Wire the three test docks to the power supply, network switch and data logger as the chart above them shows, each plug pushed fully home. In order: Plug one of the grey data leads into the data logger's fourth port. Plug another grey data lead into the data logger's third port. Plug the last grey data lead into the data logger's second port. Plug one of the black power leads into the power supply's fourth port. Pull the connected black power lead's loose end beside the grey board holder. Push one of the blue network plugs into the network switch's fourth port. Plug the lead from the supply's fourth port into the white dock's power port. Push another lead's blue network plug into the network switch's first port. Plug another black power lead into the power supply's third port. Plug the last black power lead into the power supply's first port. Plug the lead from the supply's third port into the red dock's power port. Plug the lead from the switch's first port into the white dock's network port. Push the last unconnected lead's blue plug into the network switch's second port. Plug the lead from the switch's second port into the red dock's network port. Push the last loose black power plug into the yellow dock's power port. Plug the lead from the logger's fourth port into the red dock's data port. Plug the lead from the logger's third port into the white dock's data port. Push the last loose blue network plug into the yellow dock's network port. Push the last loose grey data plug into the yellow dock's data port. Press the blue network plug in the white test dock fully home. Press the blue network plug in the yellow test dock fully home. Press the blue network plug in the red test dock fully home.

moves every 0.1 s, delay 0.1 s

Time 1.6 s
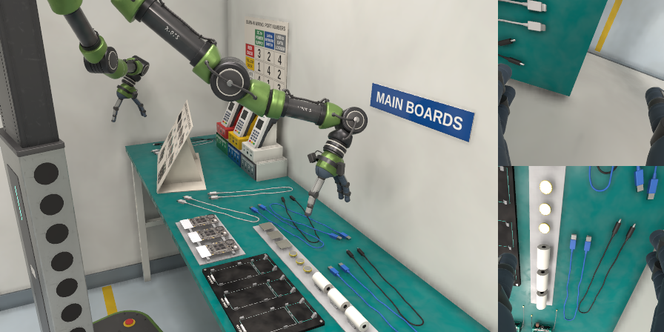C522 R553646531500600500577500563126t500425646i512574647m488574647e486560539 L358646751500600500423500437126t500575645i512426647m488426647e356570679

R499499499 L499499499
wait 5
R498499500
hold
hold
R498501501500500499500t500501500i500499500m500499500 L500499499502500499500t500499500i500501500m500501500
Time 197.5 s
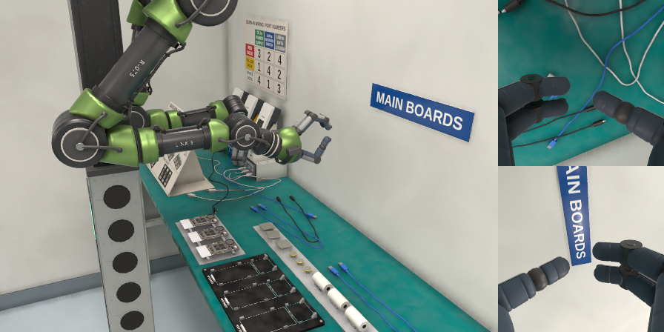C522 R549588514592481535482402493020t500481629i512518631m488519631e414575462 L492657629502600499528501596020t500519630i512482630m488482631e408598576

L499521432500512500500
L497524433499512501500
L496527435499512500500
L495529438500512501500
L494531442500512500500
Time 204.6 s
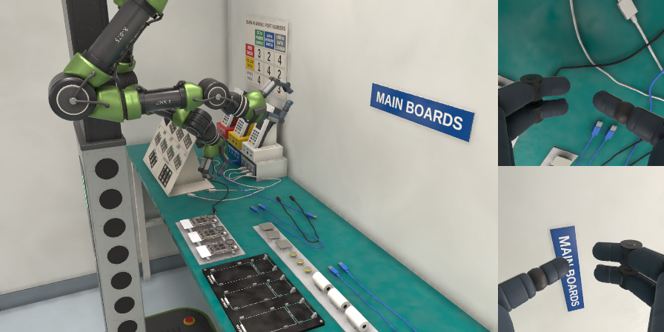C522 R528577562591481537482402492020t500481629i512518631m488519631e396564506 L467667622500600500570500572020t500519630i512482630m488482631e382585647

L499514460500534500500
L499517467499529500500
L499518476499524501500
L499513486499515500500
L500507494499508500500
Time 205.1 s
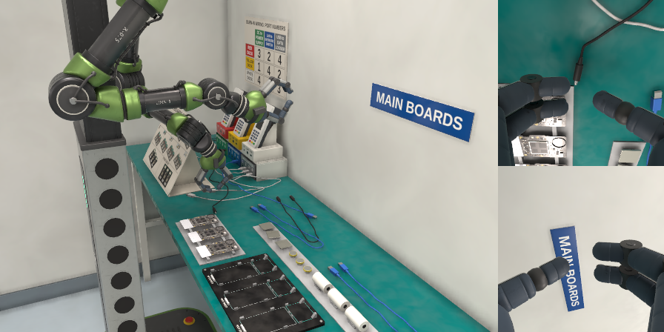C522 R528577562591481537482402492020t500481629i512518631m488519631e396564506 L467673607500600501594500533020t500519630i512482630m488482631e388586651

hold
hold
hold
hold
L500515501
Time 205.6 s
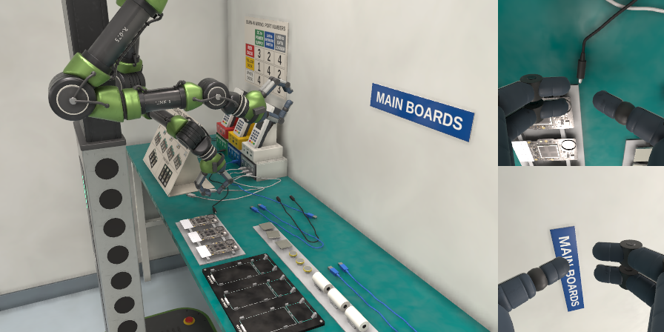C522 R528577562591481537482402492020t500481629i512518631m488519631e396564506 L467675605500600500596500526020t500519630i512482630m488482631e388586650

L500531502
L500541503
L500540502
L500532501
L499525501
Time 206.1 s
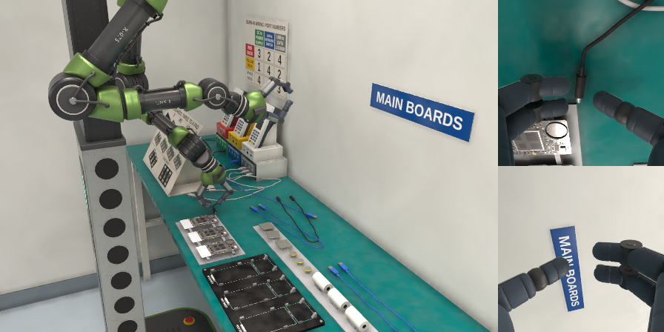C522 R528577562591481537482402492020t500481629i512518631m488519631e396564506 L467688606500600500596500527020t500519630i512482630m488482631e391588647

L499514500
L499507500
hold
Lt500501500
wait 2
Lt500496501i500504501m500505500
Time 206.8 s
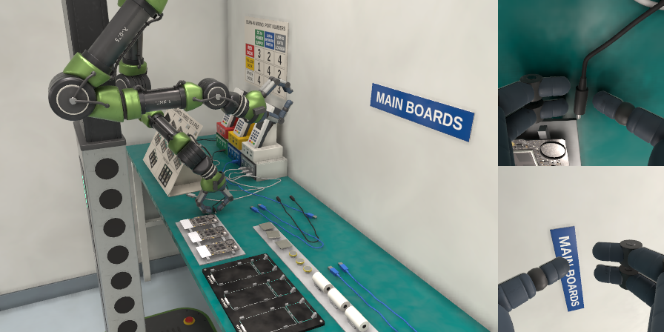C522 R528577562591481537482402492020t500481629i512518631m488519631e396564506 L467693606500600500596500527020t500519629i512482630m488482631e394588645

hold
Li500505501m500505500
Lt500495500i500505500m500506500
Lt500495500i500506500m500505500
Lt500495500i500506499m500506499
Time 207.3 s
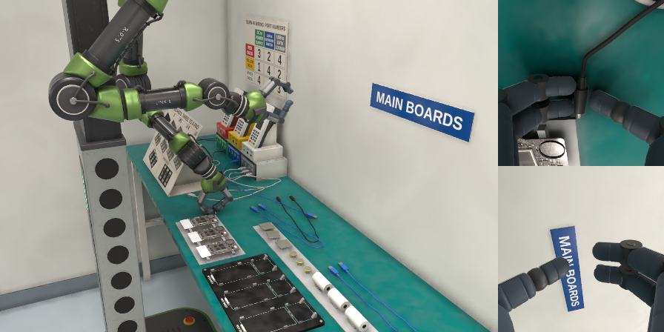C522 R528577562591481537482402492020t500481629i512518631m488519631e396564506 L467693606500600500596500527010t500515629i512488631m488488631e394588645

Lt500501500i500506499m500501499
Lt500498499i500501499m500502499
Lt500496498i500502498m500503498
Lt500495497
hold
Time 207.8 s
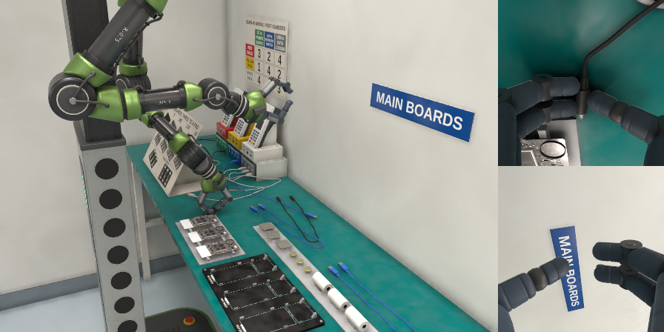C522 R528577562591481537482402492020t500481629i512518631m488519631e396564506 L467693606500600500596500526006t500514629i512490631m488490631e394588645

Lt500496498
L500498500t500497499
L500495500t500498500m500502499
L500490500
L500484500
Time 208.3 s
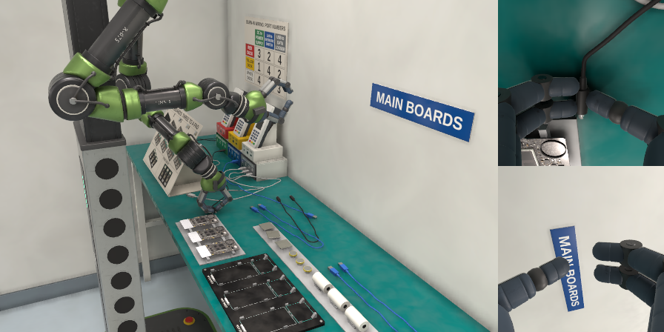C522 R528577562591481537482402492020t500481629i512518631m488519631e396564506 L467692606500600500596500527006t500513629i512490631m488490631e394588646

L500479501
L500474500
L500474500
L500476500
L499482501
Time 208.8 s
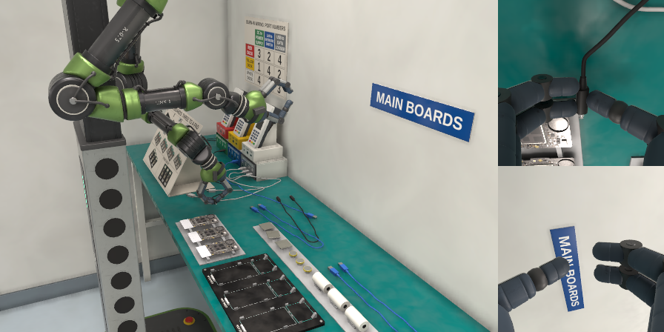C522 R528577562591481537482402492020t500481629i512518631m488519631e396564506 L467684606500600499596500527006t500514629i512490631m488490631e390587648

L500489500
hold
hold
hold
L506494514501490500500t500496498
L513489530501480500500
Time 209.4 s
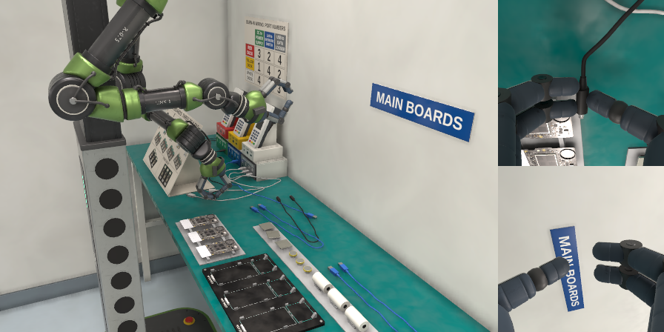C522 R528577562591481537482402492020t500481629i512518631m488519631e396564506 L467679606500600500596500527006t500514629i512490631m488490631e388587650

L519485547500472500500
L521486557500471500500m500503499
L521487563500471500500t500496498i500503499
L520489565501472500500t500495497i500504498
L519489567501472500500m500504498
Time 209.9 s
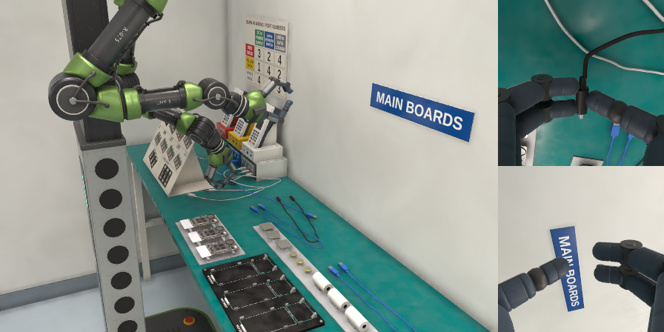C522 R528577562591481537482402492020t500481629i512518631m488519631e396564506 L474674624500600499582501557006t500513629i512490631m488490631e384587642

L517490567501471500500
L515491568501470500500
L513492569502469500500
L511492569502468500500
L508492570502467500500
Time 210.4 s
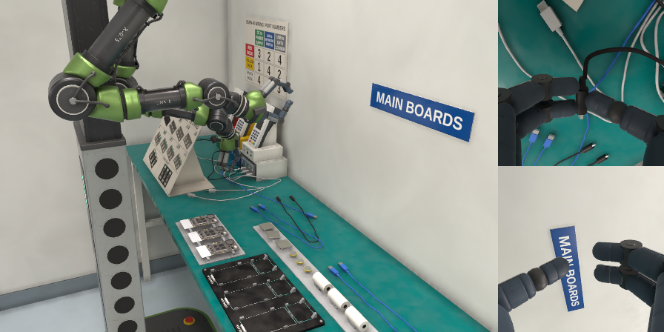C522 R528577562591481537482402492020t500481629i512518631m488519631e396564506 L480670652500600499552501586005t500512629i512490631m488490631e389588630

L505493570501465500500
L502494569501463500500
L500496565501461500500
L499499559501461500500
L502503548501465501500
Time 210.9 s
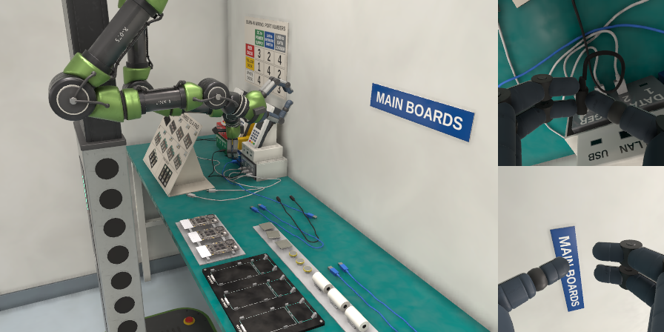C522 R528577562591481538482402492020t500481629i512518631m488519631e396564506 L482667680501600499503501600005t500512629i512490631m488490631e404591630

L506505535501470501500
L506505520501481501500
hold
L501500502501497500500t500497499m500503499
hold
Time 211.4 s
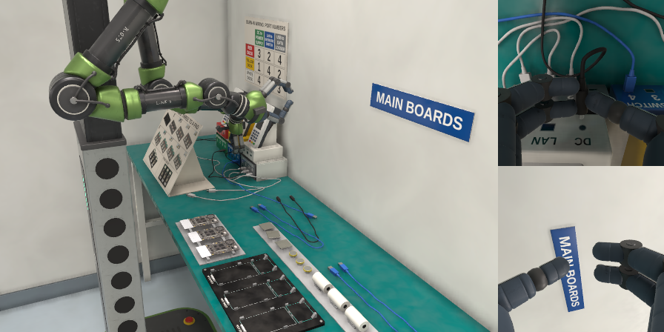C522 R529577562591481538483402493020t500481629i512518631m488519631e396564506 L483669694500600500466501594005t500512629i512490631m488490631e417591636

hold
Li500503498
L499500500
hold
hold
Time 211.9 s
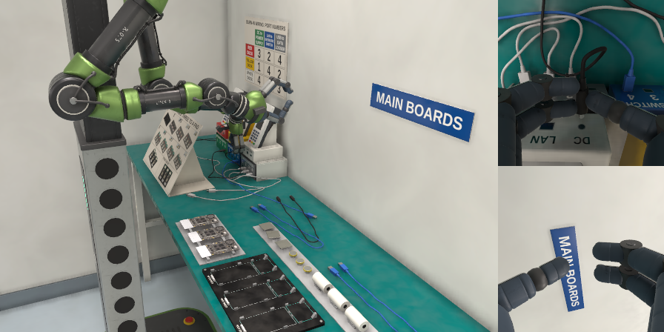C522 R528577562591481537482402492020t500481629i512518631m488519631e396564506 L483669694501600500465500594005t500513629i512490631m488490631e417591636

L498500499
hold
L499500499
hold
L500500500
hold
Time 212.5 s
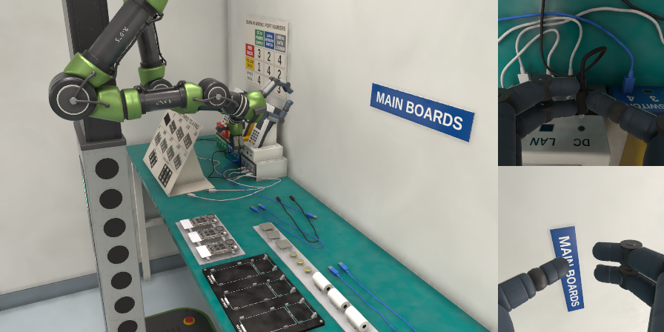C522 R529577562591481537482402492020t500481629i512518631m488519631e396564506 L483669694501600500465500594005t500513629i512490630m488490631e417591636

L501499501
L505498503501499498500
L506498503501499497500
hold
L502499501
hold
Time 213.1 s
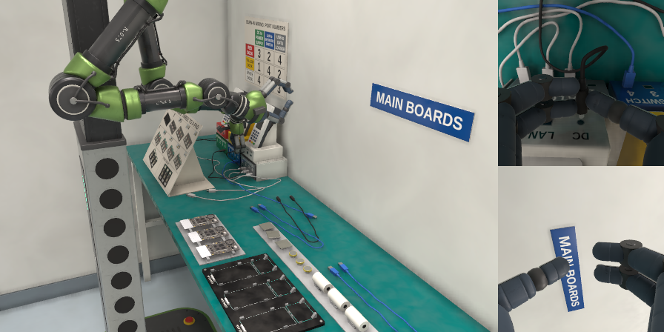C522 R529577562591481537482402492020t500481629i512518631m488519631e396564506 L485669695502600501464500593005t500513629i512490631m488490631e418591636

hold
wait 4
L500499499i500502499m500503498
hold
hold
L500499500500501500500
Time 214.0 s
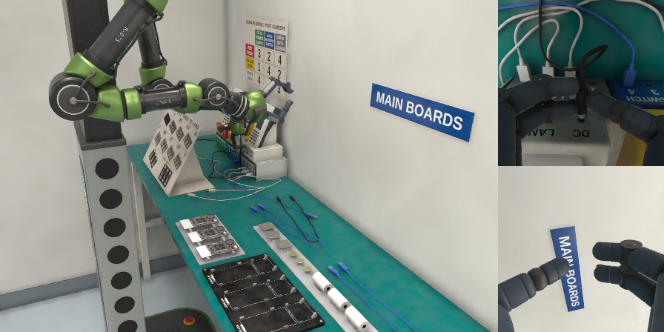C522 R529577562591481537482402492020t500481629i512518631m488519631e396564506 L485669695503600501464500593005t500513629i512490631m488491631e418591636

L501499500500503501500
L502499501
L504500502
L504500502
L504499502
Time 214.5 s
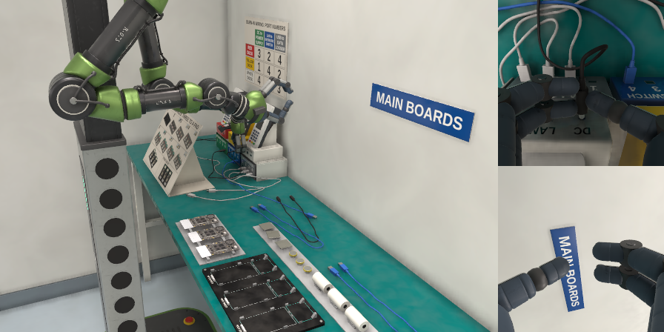C522 R529577562591481537482402492020t500481629i512518631m488519631e396564506 L486669696502600501467500594005t500513629i512490631m488491631e418590637

hold
hold
L501500500t500496498i500503499
Lm500504498
Lt500496497i500504499
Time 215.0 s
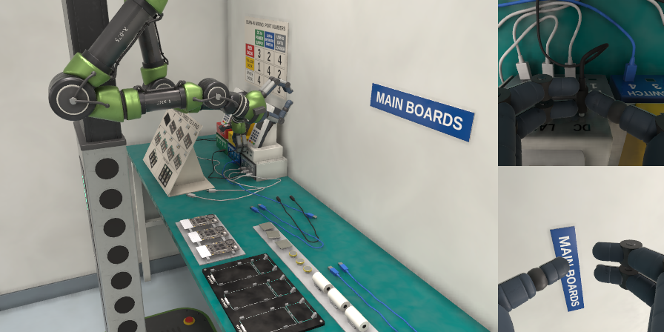C522 R528577562591481537482402492020t500481629i512518631m488519631e396564506 L487668696502600501467500594005t500513629i512490631m488491631e419590637

hold
L502499501t500493496i500506497m500506497
L504499502t500488492i500510494m500510494
L506498502t500487492
L507498503i500511494m500511493
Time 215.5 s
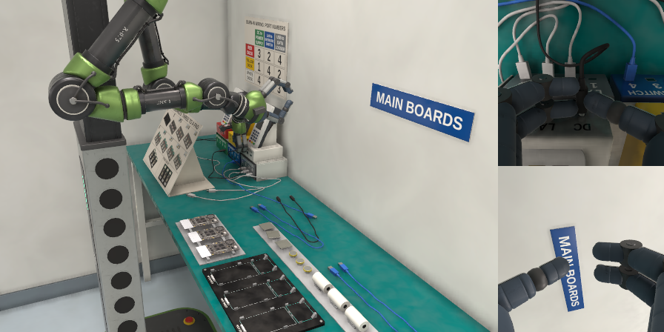C522 R528577562591481537482402492020t500481629i512518631m488519631e396564506 L487669696502600501467500594004t500511628i512490631m488491631e420590638

L509498503t500490494
L510498504
L511498505i500512493
L513498506
L513498506
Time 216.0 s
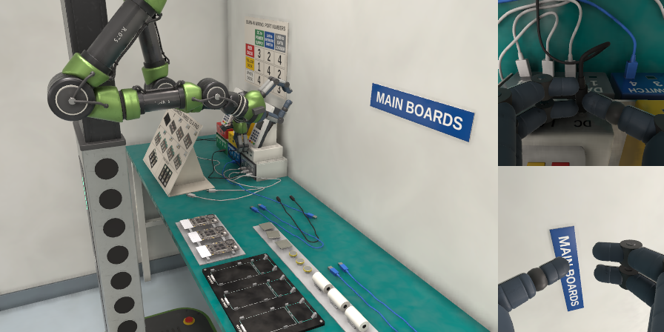C522 R528577562591481538482402492020t500481629i512518631m488519631e396564506 L488668697502600501467500594002t500510627i512490631m488491631e421590638

hold
hold
hold
L505499502
L501499500
L499499499
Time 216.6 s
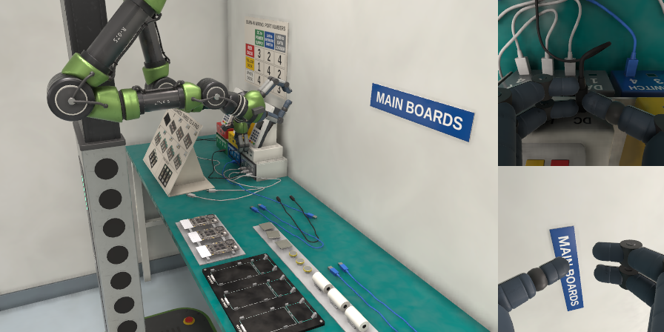C522 R528577562591481537482402492020t500481629i512518631m488519631e396564506 L489668697502600501467500594002t500510627i512490631m488491631e422590639

L498499499
hold
hold
hold
Lt500492495i500508495m500508495
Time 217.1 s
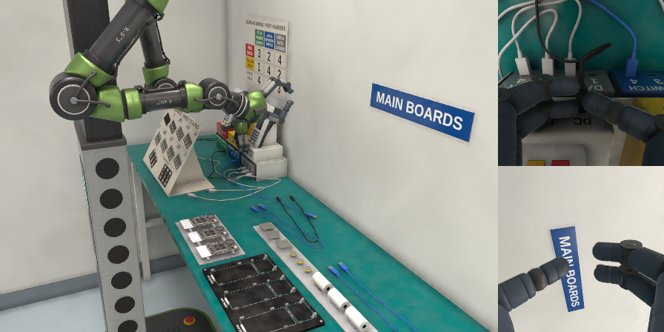C522 R529577562591481537482402493020t500481629i512518631m488519631e396564506 L488668697502600501467500594002t500510627i512490631m488491631e420590638

Lt500497499i500503499m500503499
Lt500501500i500499500m500499500
Lt500502500i500498500m500498500
Lt500503499i500497499m500496499
Lt500504500i500496500m500495500
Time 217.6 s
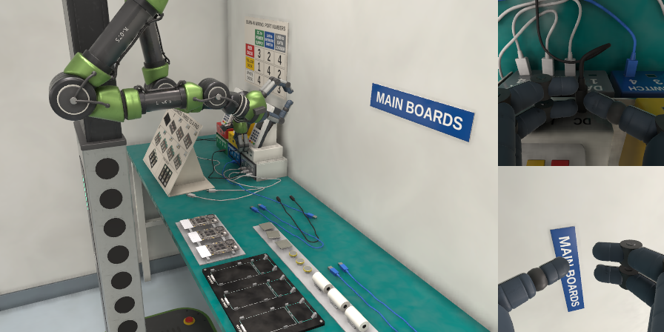C522 R529577562591481537482402492020t500481629i512518631m488519631e396564506 L488668697502600501467500594005t500512627i512489632m488490631e420590638

Lt500508501i500493499m500491500
Lt500506502m500494500
Lt500504502
hold
L499499499
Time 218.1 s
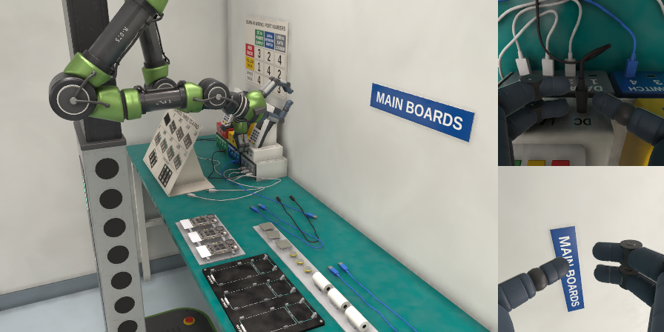C522 R529577562591481537482402492020t500481629i512518631m488519631e396564506 L488668697502600501467500594019t500519628i512482630m488482631e420590638

L496495498
L493490496
L487483494
L484478493
L486482494
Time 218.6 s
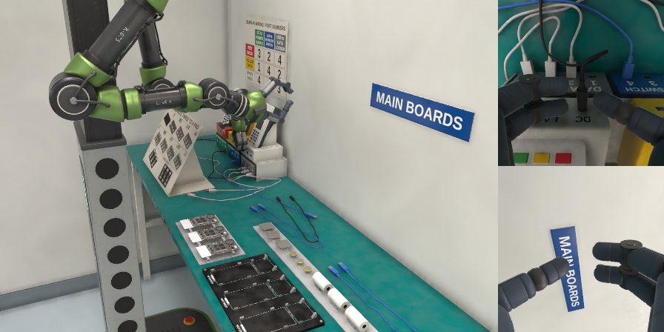C522 R529577562591481537482402492020t500481629i512518631m488519631e396564506 L486666696502600501467500594021t500519629i512481630m488482631e418590637

hold
hold
hold
hold
hold
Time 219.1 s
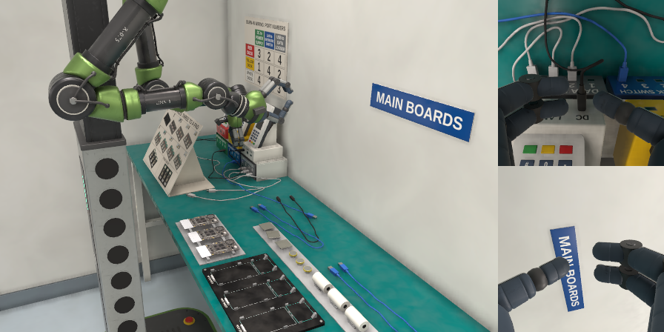C522 R528577562591481537482402492020t500481629i512518631m488519631e396564506 L483661694502600501467500594021t500519629i512481630m488482631e414591634

R492511501500501501500 L497487497494494497500
R483522502499502502500 L495474493487487495500
R478529503499504504500 L494465490482482492500
R483523500499508505500 L497469486482482491500
R490515497499513506500 L501476484484483491500
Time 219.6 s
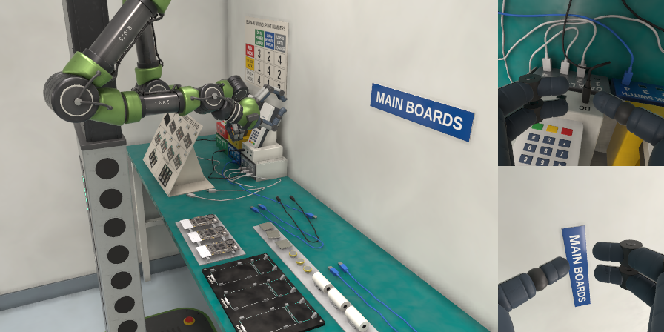C522 R524583563592484536485401494020t500481629i512518631m488519631e400562493 L482655693508599491457512589021t500519629i512481630m488482631e414591634

R496509495499516506500 L504481483485484491500
R497508496499517507500 L505483484486484491500
R497510497499520510500 L507482480484482488500
R495515495500527515500 L513480469480474481500
R495519492502534520500 L520476456476467473500
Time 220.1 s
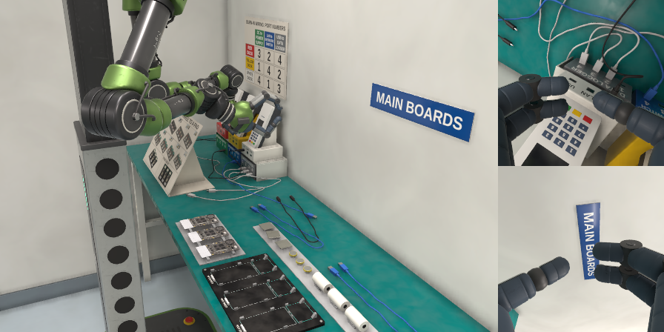C522 R522589561599495515496400498020t500481629i512518631m488519631e430565473 L485645684529591472439540568021t500519629i512481630m488482631e412591634

R495522489506538523500 L524474447475462467500
R497523487510540524500 L526470445477461462500
R499523485514540523500 L523465447481460459500
R502522483517540522500 L518457454486459457500
R505521482519540520500 L507445466492459456500
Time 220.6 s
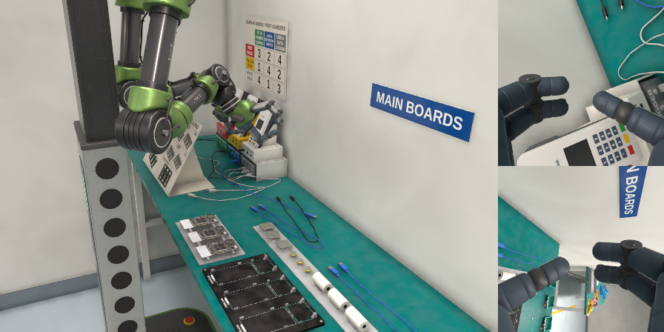C522 R521598555592524469520403485020t500481629i512518631m488519631e440580492 L496634665577559477444580521021t500519629i512481630m488482631e396589620

R507519481520539518500 L495433479497461457500
R508518480521539515500 L482425495501465460500
R509517479522539513500 L473421506504470465500
R511517478523539511500 L467421516506474470500
R512517477524539510500 L464422519507479476500
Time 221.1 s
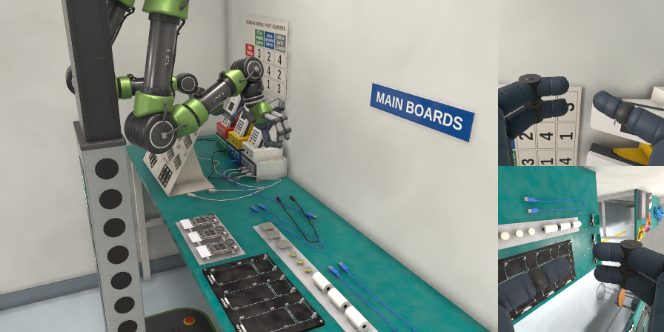C522 R523608546549560437521422441020t500481629i512518631m488519631e438587514 L493604659596503528497600500021t500519629i512481630m488482631e363575612

R512517475524539508500 L465427520506485482500
R513516474524539506500 L470438517505491489500
R513516472524540504500 L481459512503495494500
R514516471524540502500
R514516470524540500500
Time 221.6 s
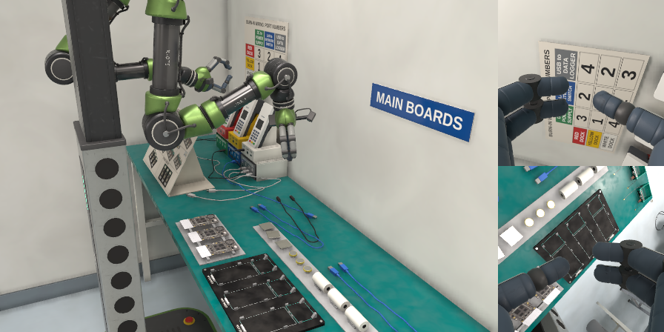C522 R527616535506585448486449415020t500481629i512518631m488519631e443590528 L481578666588482544516598508021t500519629i512481630m488482631e350564606

R514515470523540498500 L499499501501500499500
R513515470522540496500
R512514470521540494500
R511513472519539490500
R510510476516537488500
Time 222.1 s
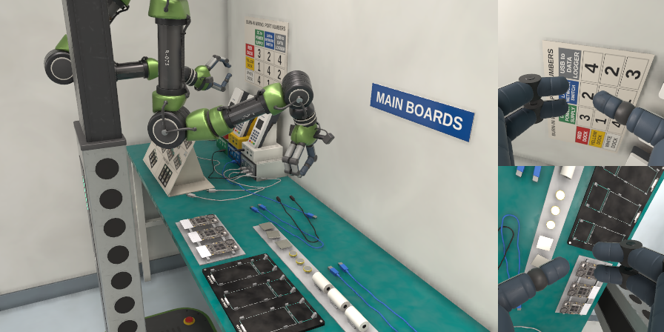C522 R533623524487598482436478426020t500481629i512518631m488519631e447590533 L480577667588481544517598509021t500519629i512481630m488482631e351564604

R506507483512532487500
R503504490508525488500
R501502495504515492500
hold
hold
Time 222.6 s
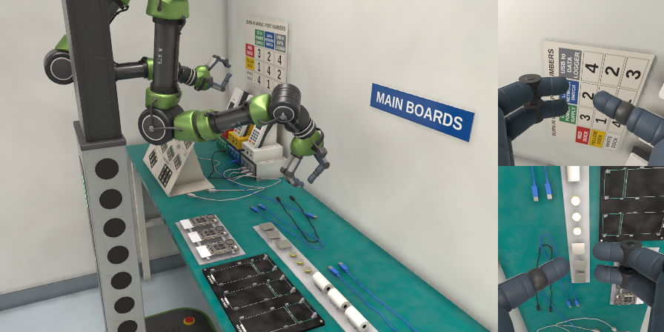C522 R535626518499600500411499455020t500481629i512518631m488519631e441589537 L480577667588481544517598509021t500519629i512481630m488482631e351564604

R500500500
hold
hold
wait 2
R499500500 L499500501
hold
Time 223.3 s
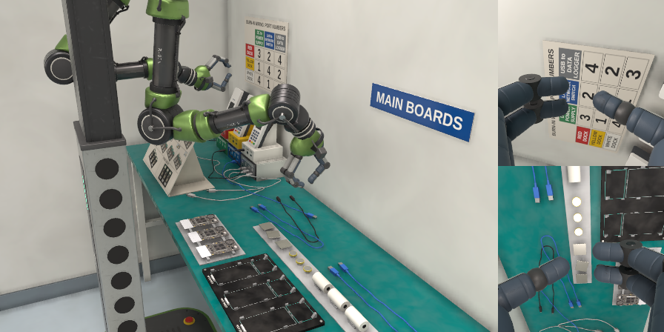C522 R535626518500600500410500455020t500481629i512518631m488519631e441589538 L480577667588481544517598509021t500519629i512481630m488482631e351564604

hold
hold
hold
B500503500
B501508501
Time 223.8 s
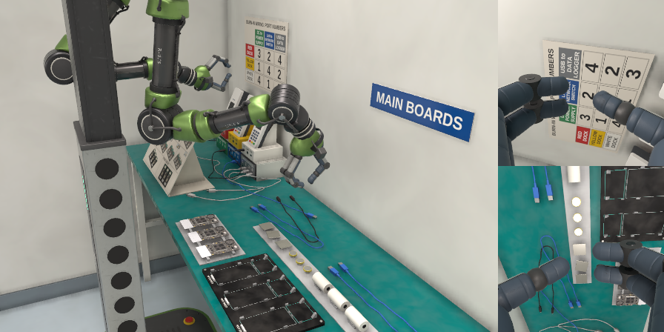C522 R535626518500600500410500455020t500481629i512518631m488519631e440589538 L480577667588481544517598509021t500519629i512481630m488482631e351564603

B501516502
B502525504
B502534505
B503541506
R498498503 B503547507
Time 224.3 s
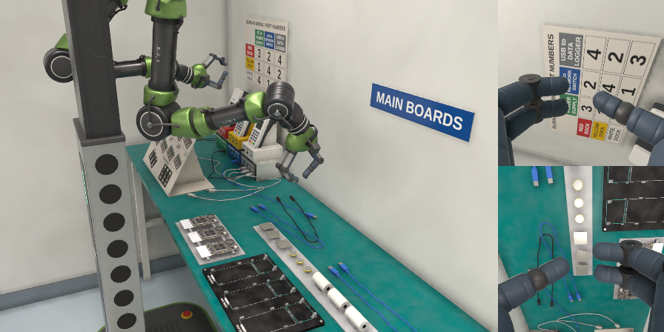C522 R532626530499600500411500454020t500481629i512518631m488519631e437589547 L475577678587481545517598509021t500519629i512481630m488482631e348564611

B504553508
B504558508
B505563508
B505566509
B505570510
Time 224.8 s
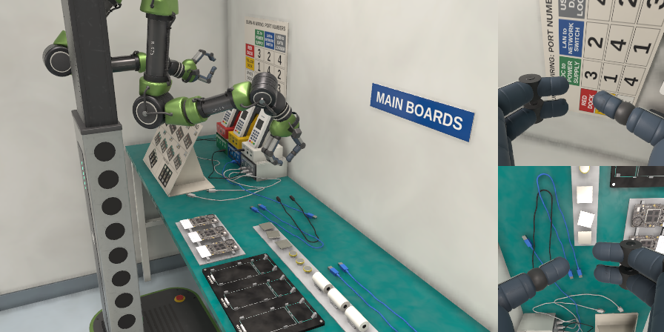C522 R523626560499600500412500452020t500481629i512518631m488519631e428589573 L462577707586481547516598510021t500519629i512481630m488482631e336564636

B505572511
B505573511
B505572510
B505572510
B505570510
